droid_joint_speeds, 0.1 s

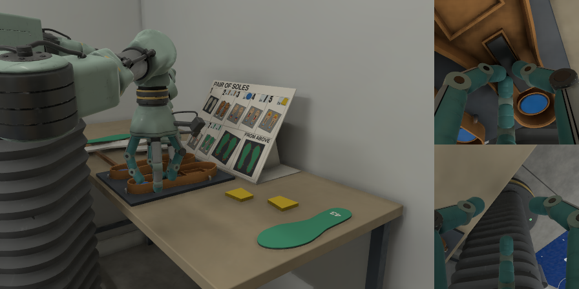R joints 80 32 -79 114 -138 123 -8, 440 -120 929, -1 0 -100, -69 -72 1, 56, tips 0 -36 147, 31 18 147, -31 18 147. L joints 77 45 -95 125 -136 95 2, 399 166 838, 4 -7 -100, 63 -77 8, 7, tips 0 16 147, 6 -6 145, -8 -6 145. Torso joints 353. Base. Camera 603 -780 1176, -6 96 -26, 100 6 -1

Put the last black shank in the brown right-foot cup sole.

[0.00, 0.00, 0.00, 0.00, 0.00, 0.00, 0.00, 0.61, 0.000, 0.000, 0.000, 0.000, 0.000, 0.000, 0.000, 0.000, 0.000, 0.00, 0.00, 0.00, 0.00, 0.00, 0.00, 0.00, 0.95, 0.000, 0.031, 0.009, 0.040, -0.030, 0.020, -0.044, -0.021, 0.011, 0.000, 0.000, 0.000, 0.00]
